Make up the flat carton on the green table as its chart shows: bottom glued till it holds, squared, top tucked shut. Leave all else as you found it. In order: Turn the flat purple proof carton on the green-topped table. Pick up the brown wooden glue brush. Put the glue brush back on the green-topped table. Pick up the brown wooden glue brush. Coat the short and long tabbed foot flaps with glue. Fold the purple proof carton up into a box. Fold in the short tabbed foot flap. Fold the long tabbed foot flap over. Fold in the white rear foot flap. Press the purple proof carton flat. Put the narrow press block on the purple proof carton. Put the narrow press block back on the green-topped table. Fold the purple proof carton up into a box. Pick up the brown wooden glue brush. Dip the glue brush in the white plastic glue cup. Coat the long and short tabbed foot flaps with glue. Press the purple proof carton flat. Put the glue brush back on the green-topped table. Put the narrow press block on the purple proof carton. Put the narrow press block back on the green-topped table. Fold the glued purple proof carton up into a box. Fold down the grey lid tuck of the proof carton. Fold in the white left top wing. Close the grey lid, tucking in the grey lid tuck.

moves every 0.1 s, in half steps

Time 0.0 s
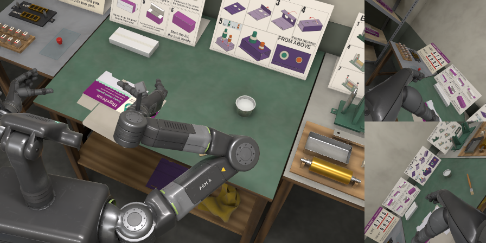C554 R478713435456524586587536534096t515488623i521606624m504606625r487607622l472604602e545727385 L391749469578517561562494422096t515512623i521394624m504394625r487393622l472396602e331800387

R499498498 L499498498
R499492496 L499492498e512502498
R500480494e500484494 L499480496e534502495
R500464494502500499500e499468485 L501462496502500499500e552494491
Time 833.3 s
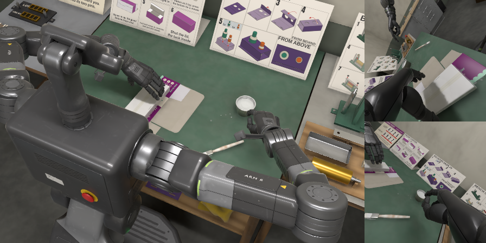C554 R565758424490597524508477597000t532578595i529610621m505540564r490538559l478537554e572679322 L475776483514597522415500552096t515512623i522395624m504394626r487393622l472396602e373718481

hold
hold
hold
hold
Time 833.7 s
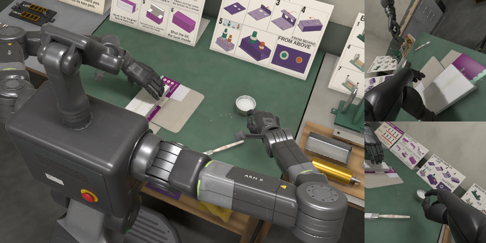C554 R565758424490597524508477597000t532578595i529610621m505540564r490538559l478537554e572679322 L475776483514597522415500552096t515512623i522395624m504394626r487393622l472396602e373718481

hold
hold
hold
hold
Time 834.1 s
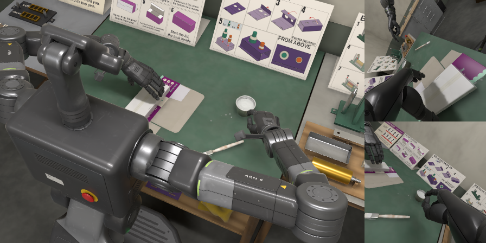C554 R565758424490597524508477597000t532578595i529610621m505540564r490538559l478537554e572679322 L475776483514597522415500552096t515512623i522395624m504394626r487393622l472396602e373718481

hold
hold
hold
hold
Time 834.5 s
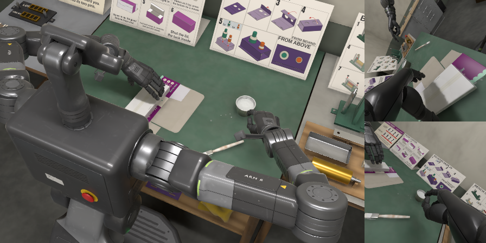C554 R565758424490597524508477597000t532578595i529610621m505540564r490538559l478537554e572679322 L475776483514597522415500552096t515512623i522395624m504394626r487393622l472396602e373718481

hold
hold
hold
hold
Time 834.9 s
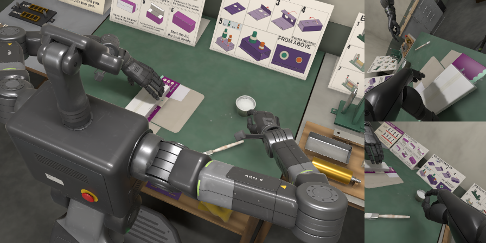C554 R565758424490597524508477597000t532578595i529610621m505540564r490538559l478537554e572679322 L475776483514597522415500552096t515512623i522395624m504394626r487393622l472396602e373718481

hold
hold
hold
hold
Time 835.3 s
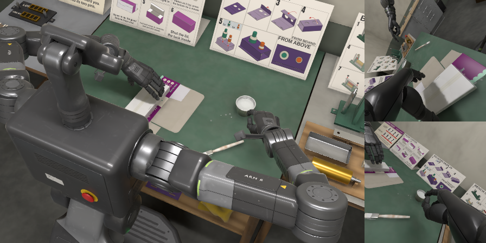C554 R565758424490597524508477597000t532578595i529610621m505540564r490538559l478537554e572679322 L475776483514597522415500552096t515512623i522395624m504394626r487393622l472396602e373718481

hold
hold
hold
hold
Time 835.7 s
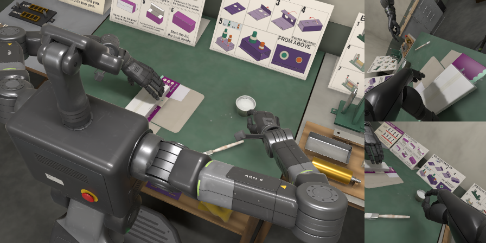C554 R565758424490597524508477597000t532578595i529610621m505540564r490538559l478537554e572679322 L475776483514597522415500552096t515512623i522395624m504394626r487393622l472396602e373718481

hold
hold
hold
hold
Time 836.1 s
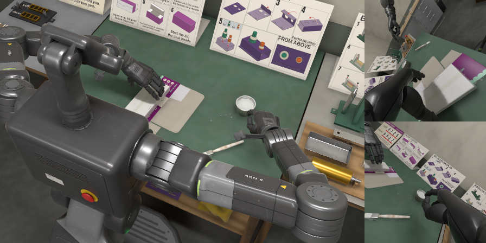C554 R565758424490597524508477597000t532578595i529610621m505540564r490538559l478537554e572679322 L475776483514597522415500552096t515512623i522395624m504394626r487393622l472396602e373718481

hold
hold
hold
hold
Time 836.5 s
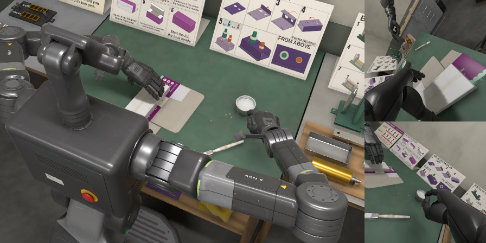C554 R565758424490597524508477597000t532578595i529610621m505540564r490538559l478537554e572679322 L475776483514597522415500552096t515512623i522395624m504394626r487393622l472396602e373718481

hold
hold
hold
hold
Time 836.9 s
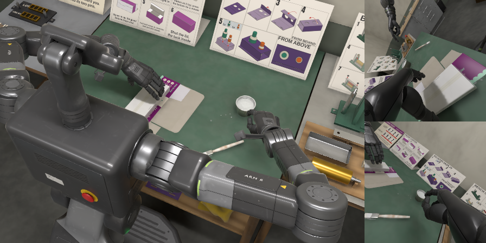C554 R565758424490597524508477597000t532578595i529610621m505540564r490538559l478537554e572679322 L475776483514597522415500552096t515512623i522395624m504394626r487393622l472396602e373718481

hold
hold
hold
hold
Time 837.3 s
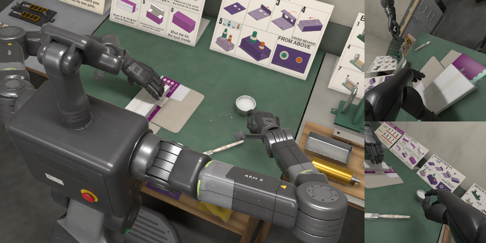C554 R565758424490597524508477597000t532578595i529610621m505540564r490538559l478537554e572679322 L475776483514597522415500552096t515512623i522395624m504394626r487393622l472396602e373718481

hold
hold
hold
hold
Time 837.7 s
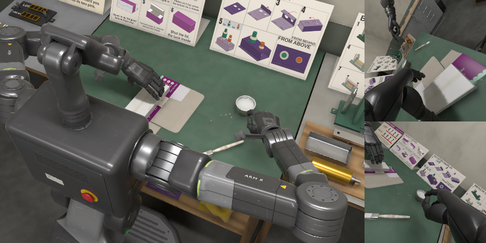C554 R565758424490597524508477597000t532578595i529610621m505540564r490538559l478537554e572679322 L475776483514597522415500552096t515512623i522395624m504394626r487393622l472396602e373718481

hold
hold
hold
hold
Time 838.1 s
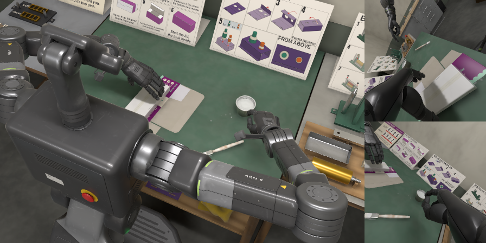C554 R565758424490597524508477597000t532578595i529610621m505540564r490538559l478537554e572679322 L475776483514597522415500552096t515512623i522395624m504394626r487393622l472396602e373718481

hold
hold
hold
hold
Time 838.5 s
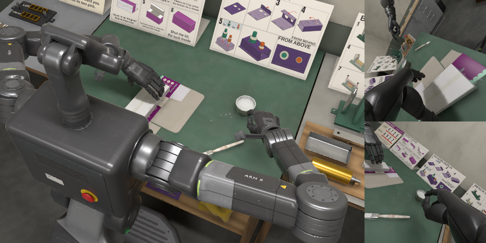C554 R565758424490597524508477597000t532578595i529610621m505540564r490538559l478537554e572679322 L475776483514597522415500552096t515512623i522395624m504394626r487393622l472396602e373718481

hold
hold
hold
hold
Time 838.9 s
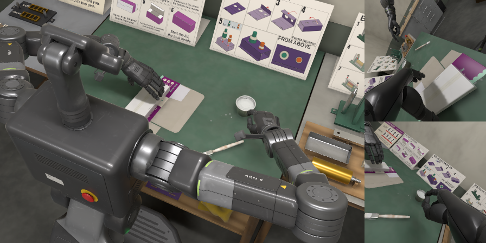C554 R565758424490597524508477597000t532578595i529610621m505540564r490538559l478537554e572679322 L475776483514597522415500552096t515512623i522395624m504394626r487393622l472396602e373718481

hold
hold
hold
hold
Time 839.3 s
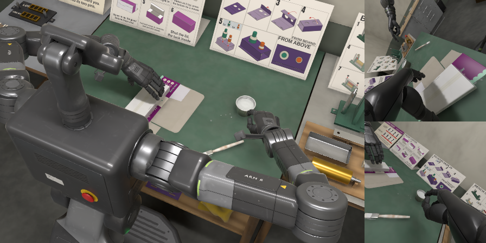C554 R565758424490597524508477597000t532578595i529610621m505540564r490538559l478537554e572679322 L475776483514597522415500552096t515512623i522395624m504394626r487393622l472396602e373718481

hold
hold
hold
hold
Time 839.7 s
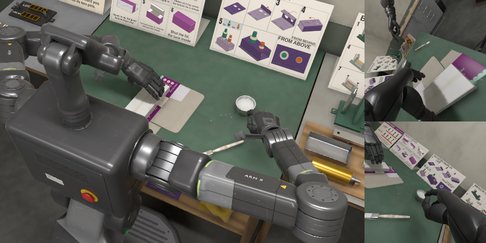C554 R565758424490597524508477597000t532578595i529610621m505540564r490538559l478537554e572679322 L475776483514597522415500552096t515512623i522395624m504394626r487393622l472396602e373718481

hold
hold
hold
hold
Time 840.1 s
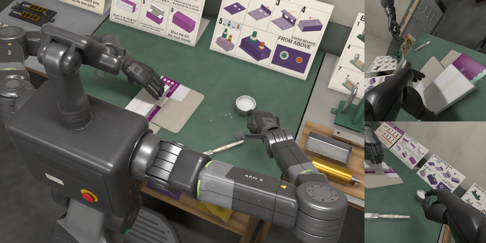C554 R565758424490597524508477597000t532578595i529610621m505540564r490538559l478537554e572679322 L475776483514597522415500552096t515512623i522395624m504394626r487393622l472396602e373718481

hold
hold
hold
hold
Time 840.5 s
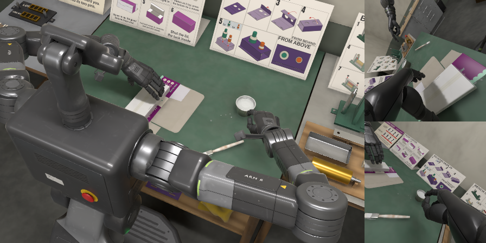C554 R565758424490597524508477597000t532578595i529610621m505540564r490538559l478537554e572679322 L475776483514597522415500552096t515512623i522395624m504394626r487393622l472396602e373718481

hold
hold
hold
hold
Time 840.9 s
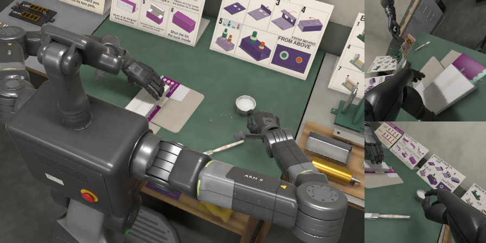C554 R565758424490597524508477597000t532578595i529610621m505540564r490538559l478537554e572679322 L475776483514597522415500552096t515512623i522395624m504394626r487393622l472396602e373718481

hold
hold
hold
hold
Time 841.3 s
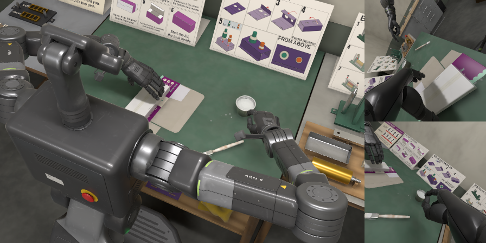C554 R565758424490597524508477597000t532578595i529610621m505540564r490538559l478537554e572679322 L475776483514597522415500552096t515512623i522395624m504394626r487393622l472396602e373718481

hold
hold
hold
hold
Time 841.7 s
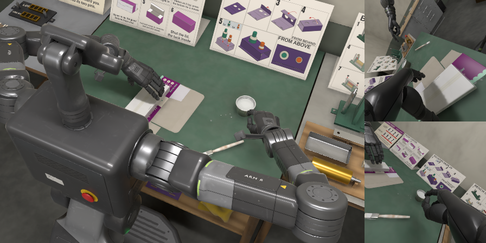C554 R565758424490597524508477597000t532578595i529610621m505540564r490538559l478537554e572679322 L475776483514597522415500552096t515512623i522395624m504394626r487393622l472396602e373718481

hold
hold
hold
hold
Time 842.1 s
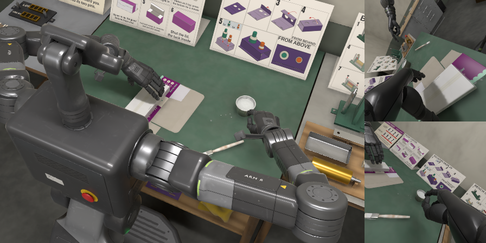C554 R565758424490597524508477597000t532578595i529610621m505540564r490538559l478537554e572679322 L475776483514597522415500552096t515512623i522395624m504394626r487393622l472396602e373718481

hold
hold
hold
hold
